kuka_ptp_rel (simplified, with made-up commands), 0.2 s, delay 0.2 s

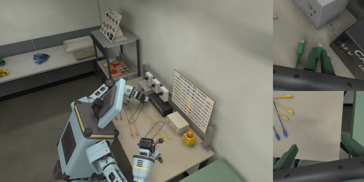R joints 133 88 -66 132 103 -97 31, 385 -374 195, 33 9 -94, 26 -97 0, 110. L joints 133 36 -113 87 58 -77 101, 684 312 24, 48 43 -77, 66 -75 -1, 13. Torso joints 304. Base. Camera 12 -962 1310, 32 71 -63, 89 -44 -4

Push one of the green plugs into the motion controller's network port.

R: PTP_REL {A1 -0.08, A2 0.00, A3 -0.07, A4 -0.07, A5 -0.08, A6 0.07, A7 -0.08}
L: PTP_REL {A1 2.66, A2 -1.32, A3 1.71, A4 2.47, A5 1.96, A6 -2.27, A7 -1.46}
L: GRIP(0.0)
